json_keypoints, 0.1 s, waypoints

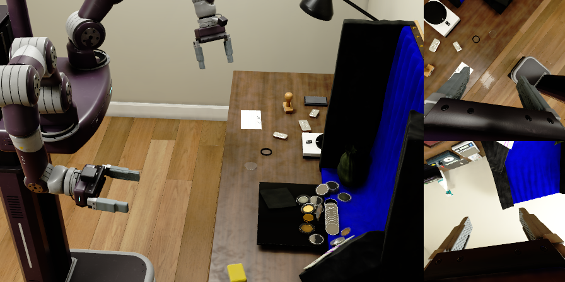R 308 -412 331, 99 -8 -8, 8 99 11, 94. L 458 313 298, 22 -37 -90, -87 -49 -1, 94. Camera 617 -1514 1285, -8 81 -58, 100 9 -1
{"right": {"points": [188.4, -402.9, 340.3, 302.9, -468.5, 325.2, 312.5, -355.5, 337.3]}, "left": {"points": [431.6, 358.0, 406.4, 408.4, 285.0, 297.9, 507.6, 341.2, 298.8]}}

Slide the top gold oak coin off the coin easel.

{}
